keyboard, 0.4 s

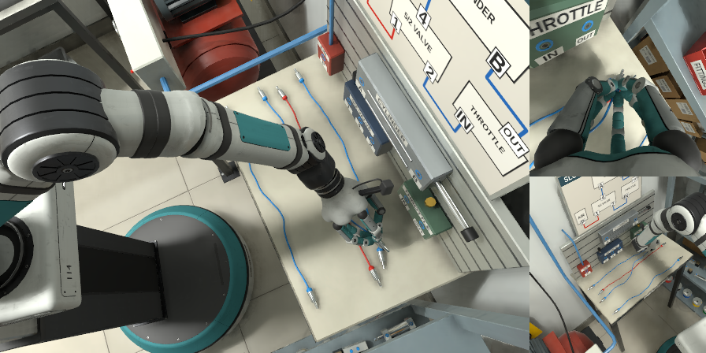R 98 801 102, 52 67 -52, -82 23 -53, 8, tips 0 -12 147, 12 -4 147, 7 10 147, -6 10 147, -11 -4 147. Camera 884, -15 95 28, 99 16 0

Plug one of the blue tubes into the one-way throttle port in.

> d1 r3 w7 k2 q15 l3 x8 little 1 1 0
